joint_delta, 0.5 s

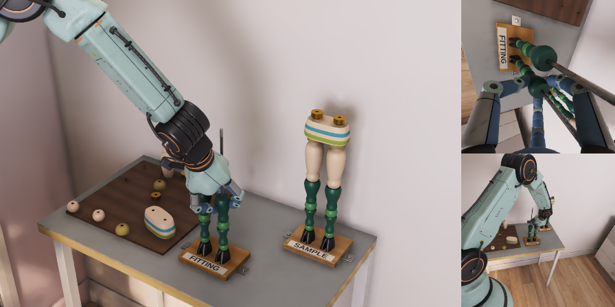R joints 45 39 99 57 32 -79, 467 -354 908, 46 6 -89, 87 -24 43, 30, tips 0 -23 146, 20 12 146, -20 11 146. Torso joints 291. Camera -302 -1070 1620, 65 58 -50, 66 -75 -1

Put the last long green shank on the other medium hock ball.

R500501500501499498518t500491500i508504500m492505500
